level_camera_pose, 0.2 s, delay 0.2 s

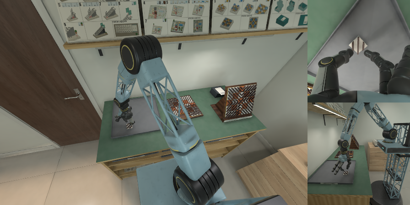R -223 849 554, 1 100 0, -81 1 58, 31, tips 0 -28 176, 30 125 156, 0 26 178, -30 124 157. Base. Head -14 47. Camera 919, 0 73 68, 100 0 0
R444712389501600500419501558031t500500500i500500500m500500500r500500500 B500500500 E500500

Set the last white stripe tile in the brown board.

R443713389500600500419500558031
